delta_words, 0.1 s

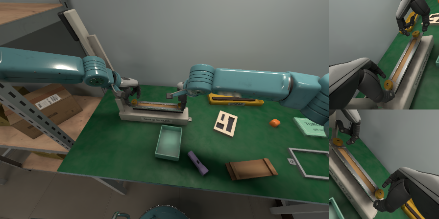R 73 398 389, -1 100 0, -9 0 100, 27, tips 15 18 124, 15 76 126, 6 44 74. L -141 399 411, 1 100 -1, -50 0 -87, 26, tips 15 -18 124, 15 -75 125, 6 -43 74. Base. Camera 513, 0 75 66, 100 0 0

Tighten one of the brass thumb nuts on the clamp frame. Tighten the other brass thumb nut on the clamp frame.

R right 1 up 21 near 12 cw 1 close 1t500499500i500500500m500500500 L left 2 up 21 near 11 ccw 2 tipleft 1 open 1t500501500i500500500m500500499 B500500500
